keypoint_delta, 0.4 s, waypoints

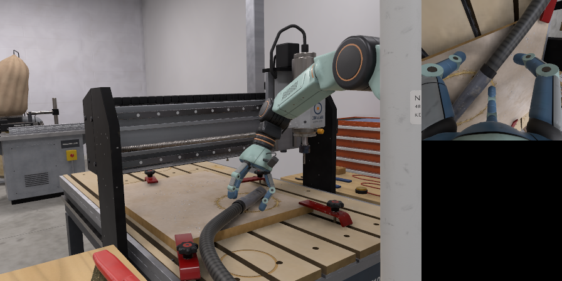R 78 284 933, -41 89 -22, -90 -35 26, 91, tips 0 -59 147, 45 25 147, -44 26 147. Camera 359, 0 13 99, 100 3 0

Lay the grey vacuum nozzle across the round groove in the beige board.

R532435513495499502503502499t500507500i500500500m500500500
